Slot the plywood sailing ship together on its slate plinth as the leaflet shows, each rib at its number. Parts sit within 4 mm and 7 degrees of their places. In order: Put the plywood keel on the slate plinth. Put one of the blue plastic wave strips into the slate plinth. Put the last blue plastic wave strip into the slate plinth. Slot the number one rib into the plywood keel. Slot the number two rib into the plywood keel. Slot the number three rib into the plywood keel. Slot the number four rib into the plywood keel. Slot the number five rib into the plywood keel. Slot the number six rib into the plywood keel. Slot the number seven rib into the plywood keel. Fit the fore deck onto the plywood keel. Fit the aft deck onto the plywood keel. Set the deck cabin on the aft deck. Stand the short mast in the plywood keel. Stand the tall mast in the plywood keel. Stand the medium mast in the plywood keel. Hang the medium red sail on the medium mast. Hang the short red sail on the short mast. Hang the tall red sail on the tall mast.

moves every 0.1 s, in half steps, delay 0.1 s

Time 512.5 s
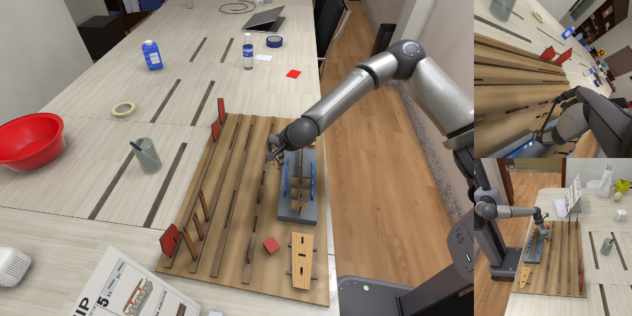C547 R524644384500600500459500591037t513506604i512574605m505538553r492535547e597573395

R525488492500430500500e577534544
R525488492498432501500e580538540
R525488492498432501500
R525488492500432500500
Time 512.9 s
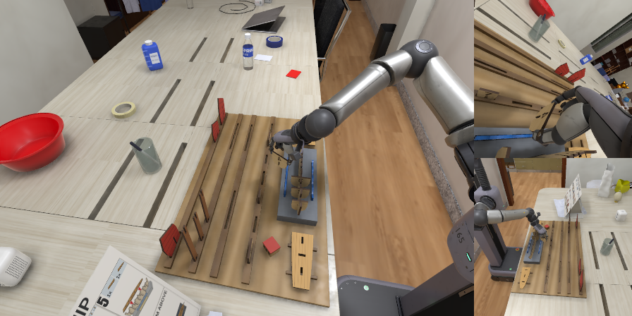C547 R528642383501600500427501568037t513506604i512574605m505538553r492535547e609577402

R525488492500434500500
R523490493500440500500
R527490491500450500500
R531488491500460500500
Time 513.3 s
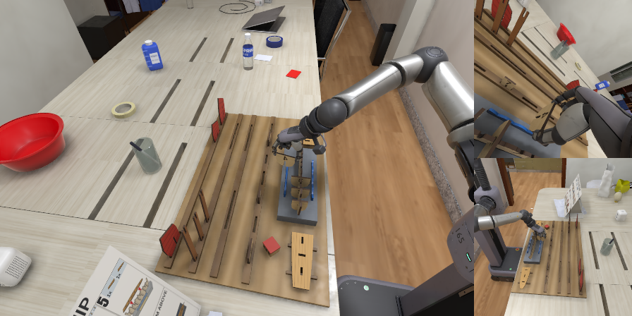C547 R532640382501600499407501537037t513506604i512574605m505538553r492535547e621584407

R543484489500474500500
R557482485
R557486485500494500500
R545494488
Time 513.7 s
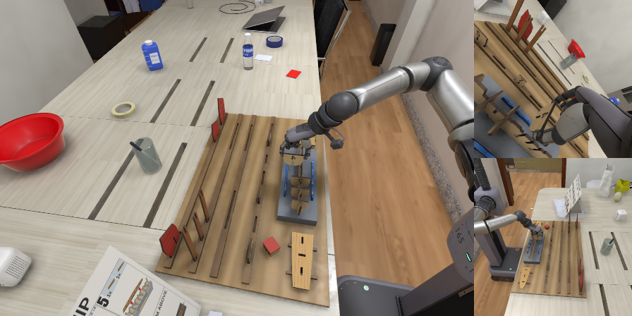C547 R538638381501600499402501520037t513506604i512574605m505538553r492535547e629593409

R527500493
hold
hold
hold
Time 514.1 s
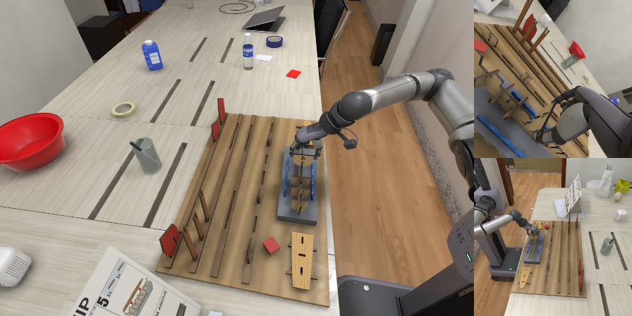C547 R544638380500600499402501519037t513506604i512574605m505538553r492535547e634601409

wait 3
R499500498
hold
hold
R499502498503500501500
R499504498503498503500
R499506498
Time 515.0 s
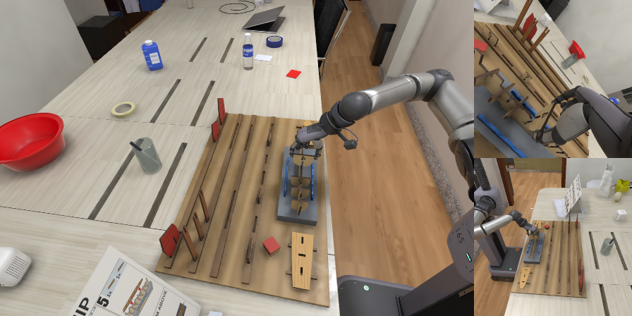C547 R544638380500600500402500519037t513506604i512574605m505538553r492535547e634601409

R501510497
R501512497
R499514498
R499514498
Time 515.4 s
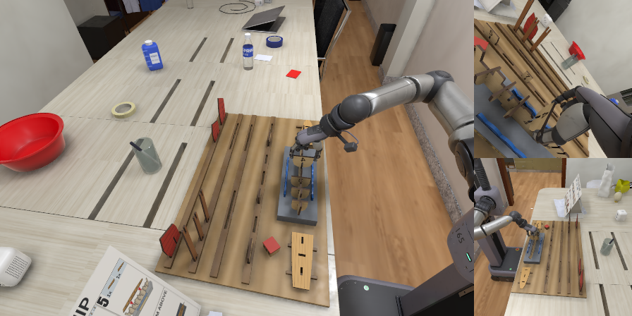C547 R544640380499600501402499518037t513506604i512574605m505538553r492535547e635602409

R499514498
R499514498
R499514498
R501514497
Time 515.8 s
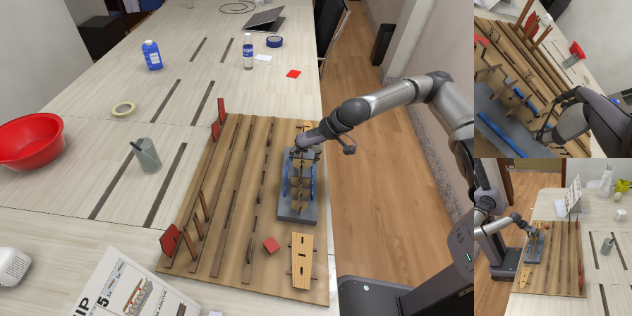C547 R544642380499600501402499518037t513506604i512574605m505538553r492535547e635602409

R501514497
R499514498
R499514498
R500514500
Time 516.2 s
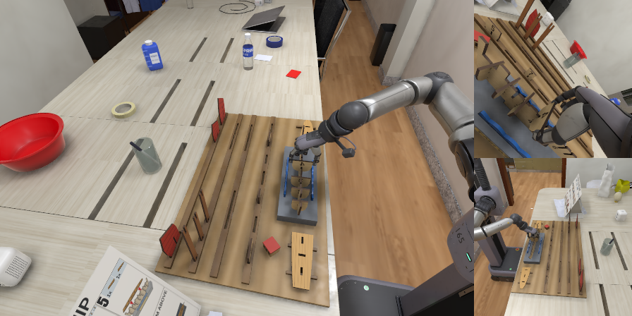C547 R544645380499600501402499518037t513506604i512574605m505538553r492535547e635603409

R500514500
R499514498
R499514498
R499514498
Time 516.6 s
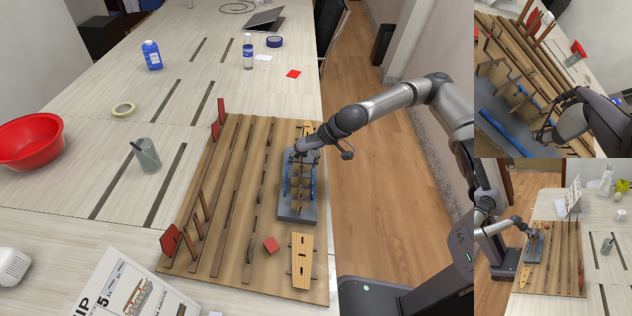C547 R544647380499600501402499518037t513506604i512574605m505538553r492535547e635603409

R501514497
R501514497
R501514497
R499512498
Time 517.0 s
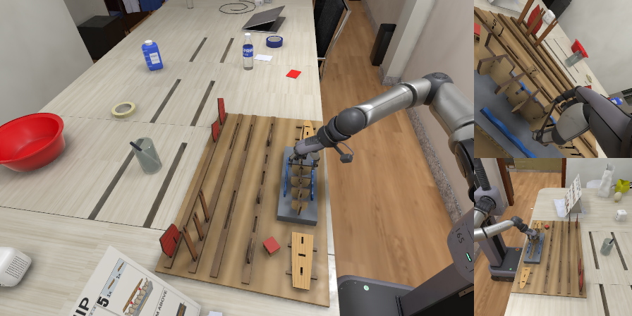C547 R544650380499600501402499518037t513506604i512574605m505538553r492535547e635603409

R499510498
R499508498
hold
hold
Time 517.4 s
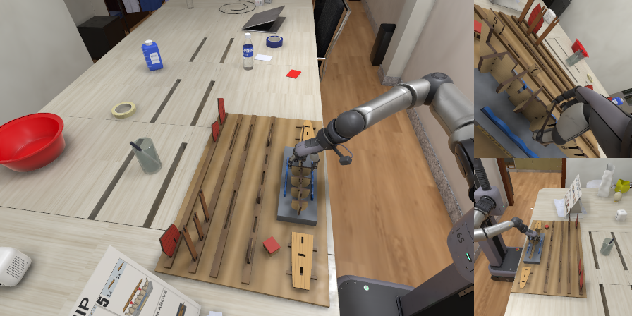C547 R544651380499600501402499518037t513506604i512574605m505538553r492535547e635603409

hold
R499500498t500507500i501492500
R499498498t500502500i500498500
Rt500499500i500501500
Rt500498500i500502500
Rt500497500i500503500
Rt500493500i500505500m500500501r500500501
Rt500492500i500507500m500499504r500499504
Ri500505500m500499506r500498505
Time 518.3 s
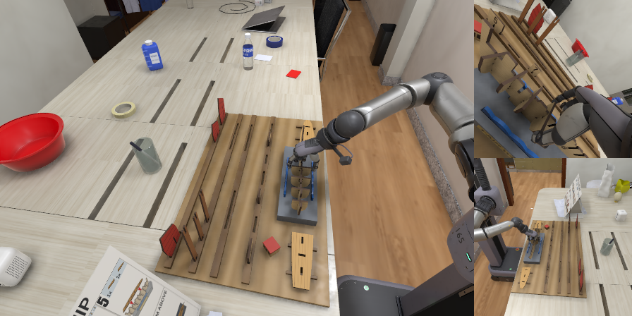C547 R544651380499600501402499518043t512502604i512578605m505538553r492535548e635603409

Rm500499506r500499505
R499490498501502502500t500501500i500498500m500500505r500500504
R498476496501508502500r500500503
R495462493500518500500t500501500m500500502
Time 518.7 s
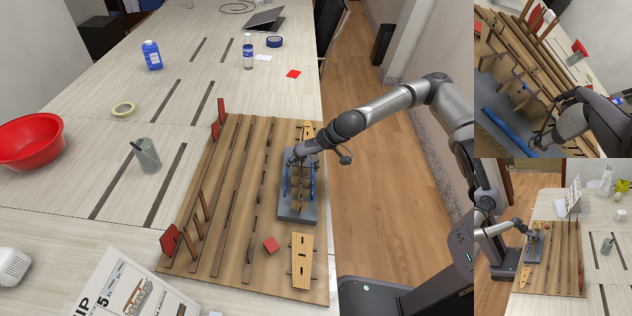C547 R544651380499600501402499518051t512496604i512582605m505536560r492534553e635603409

R492456486500528500500
R484454476500540500500m500500501
R476458464500552500500
R467464453500562500500
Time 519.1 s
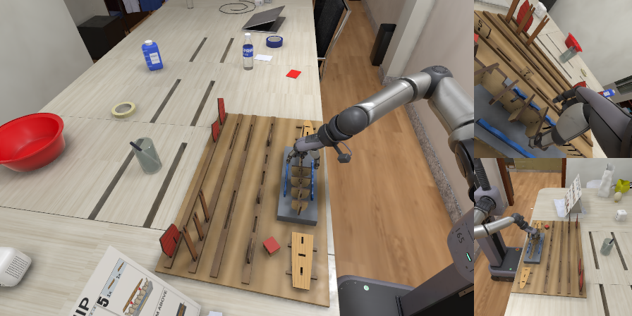C547 R543645378499600501405499532049t513497604i512581605m505536562r492534555e631596409

R462476444500568500500e372376452
R457486438500572500500e361398437
R455496434498572501500e360422424
R454504432499572503500e365442415
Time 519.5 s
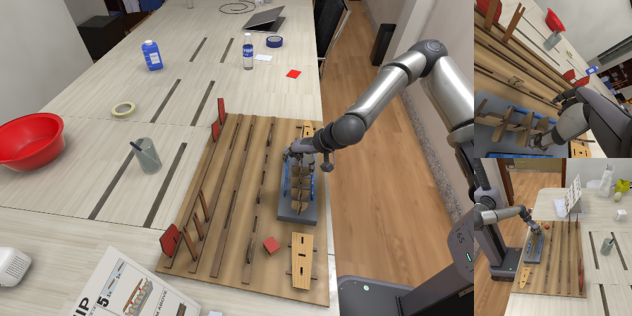C547 R537640371500600501423500564049t513497604i512581605m505536562r492534555e612576403

R455510434499572503500e372462410
R457514433501572502500e382480410
R458516435501572502500e391498409
R458518435500572500500
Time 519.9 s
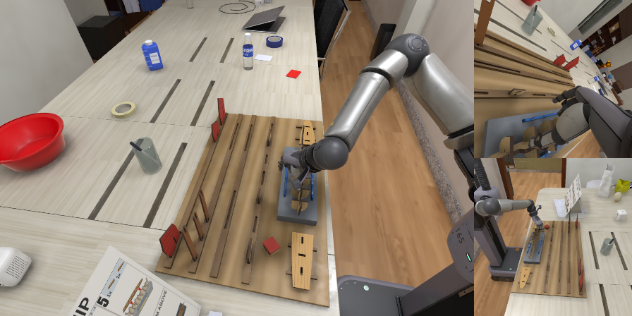C547 R530642361500600501455500589049t513497604i512581605m505536562r492534555e590568388

R458520435498572501500
R460520436498568501500
R464522439501562502500
R460524436501550502500e440540423
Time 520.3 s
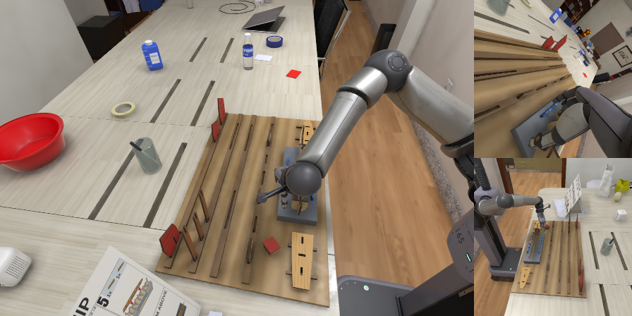C547 R523645350500600500494500600049t513497604i512581605m505536562r492534555e575570373

R453528429501534502500e443548420
R442534414500520500500e444556408
R429542397e447566388
R429546393e456570378
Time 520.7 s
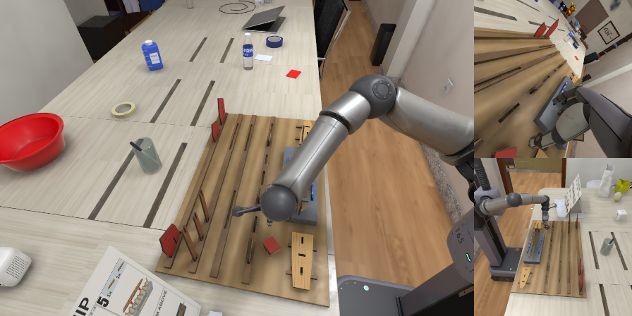C547 R515650339500600501517500599049t513497604i512581605m505536562r492534555e565577360

R435542401e467574384
R451536423
R468528448
R481520471
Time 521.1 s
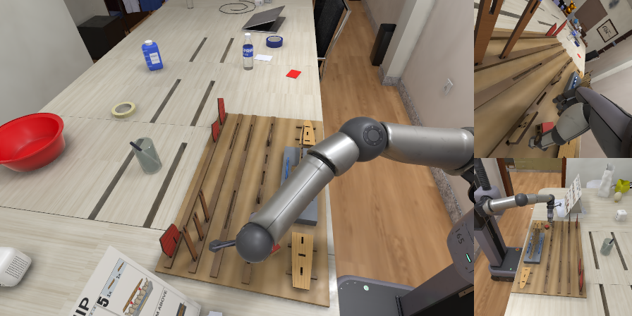C547 R505657323501600501519499598049t513497604i512581605m505536562r492534555e559589341

hold
R496504495
hold
hold
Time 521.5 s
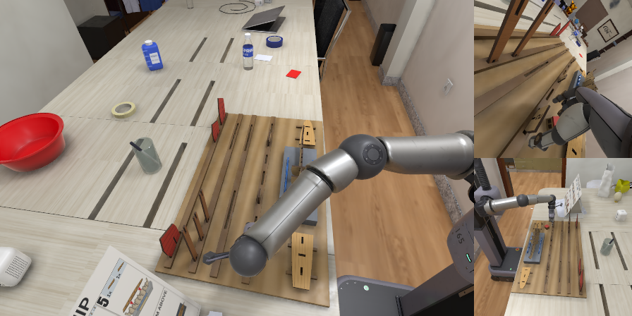C547 R502659320500600500519500598049t513497604i512581605m505536562r492534555e558593335

hold
R502512499498500501500t500505500i500496500
R502522499t500512500i500489500
R502522499t500505501i500497501
Rt500502500i500499500
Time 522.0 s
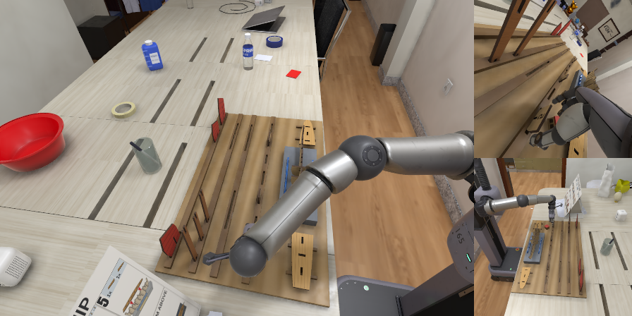C547 R502661320500600500518500598042t513502604i512576606m505536562r492534555e558594335

Rt500503500i500498500
Rt500502499i500495499
Rt500503500i500498500
Rt501500500i500501500
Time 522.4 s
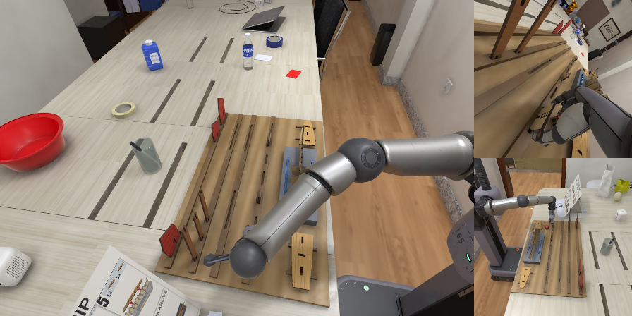C547 R502663320500600500518500598036t512506605i512573606m505536562r492534555e558595335

Rt501505500i501497500m500500499
Rt500509500i501491500m500500497r500500497
Rt500511500i501489500
Rt500512499i501488499m500500497
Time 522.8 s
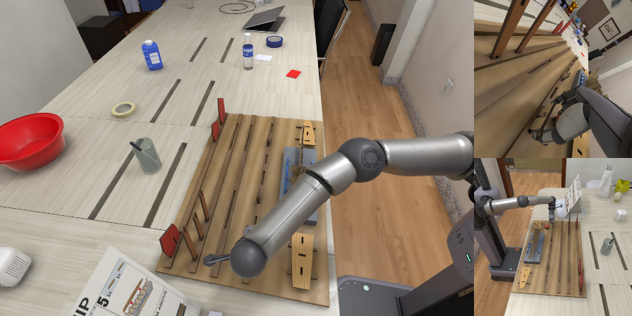C547 R502663320500600500518500598035t513507605i513572606m505536561r492534555e558595335

Rm500500497r500500498
Rr500500498
Rt501512499m500500497r500500498
Rr500500498
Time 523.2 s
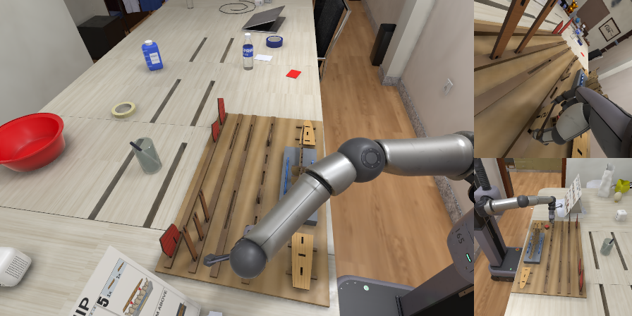C547 R502663320500600500518500598034t513508604i513571605m505537557r492534551e558595335

hold
Rm500500498r500501498
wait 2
R503478501m500501499r500501499
R504456500500496500500
R505430502500490500500
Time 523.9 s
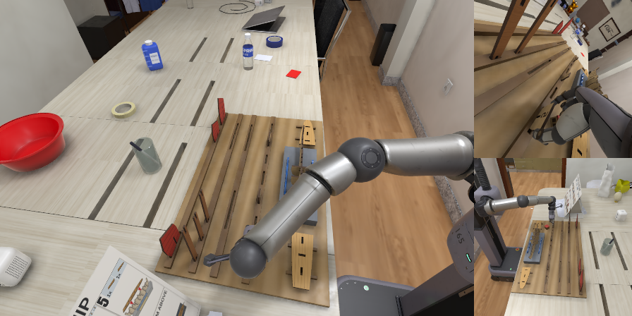C547 R502662320500600500518500598034t513508604i513571605m505537554r492535548e558595335

R507414506500480500500
R510414513500474500500e517432545
R516422522500468500500e523432560
R528434542500458500500e530428583
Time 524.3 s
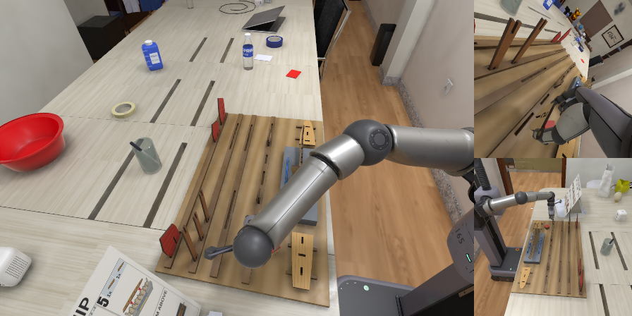C547 R503650321500600500510501600034t513508604i513571605m505538553r492536548e560585339

R541442563500450500500e544424605
R555458585500440500500e560428629
R566472600500436500500e576438642
R573484608500432500500e591454646
